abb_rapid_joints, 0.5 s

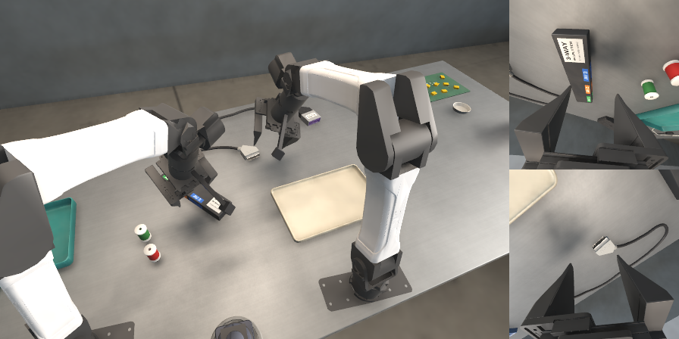R joints 12 18 92 47 81 25, 449 -170 95, 35 24 -91, 14 94 30, 75. L joints 47 16 93 64 113 77, 325 52 89, 36 18 -91, -50 86 -3, 75. Camera -84 -16 641, 63 -13 -76, -21 -98 0
T_ROB_R: MoveAbsJ [12.0,17.5,92.3,46.9,80.6,25.3], vmax, fine, tool0;
T_ROB_R: g_MoveTo 75.0;
T_ROB_L: MoveAbsJ [47.5,15.6,93.4,64.0,113.1,76.7], vmax, fine, tool0;
T_ROB_L: g_MoveTo 75.0;

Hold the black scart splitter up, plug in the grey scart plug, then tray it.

T_ROB_R: MoveAbsJ [20.9,32.2,74.0,53.2,90.1,9.1], vmax, fine, tool0;
T_ROB_L: MoveAbsJ [56.4,28.9,80.8,73.6,118.8,98.1], vmax, fine, tool0;
